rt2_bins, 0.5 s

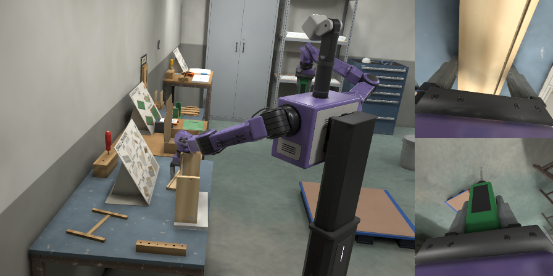R 422 -444 450, 9 -21 -97, 91 41 0, 46. L 610 215 16, 0 0 -100, 82 57 0, 90. Base. Camera -780 1386 878, 68 -65 -33, -67 -74 7

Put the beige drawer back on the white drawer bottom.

0 128 128 128 128 128 128 157 88 77 149 128 128 149 39 128 128 128
